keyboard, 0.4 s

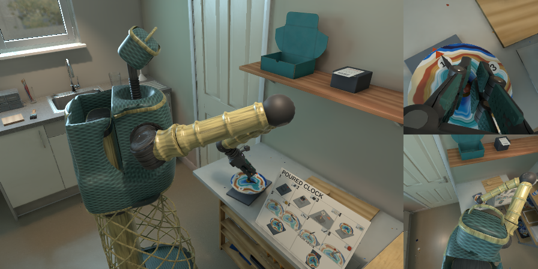R 229 933 1242, 61 79 1, -1 2 -100, 12. Base. Camera 1060, -2 49 87, 100 4 0

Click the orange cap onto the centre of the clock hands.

> a1 f5 x4
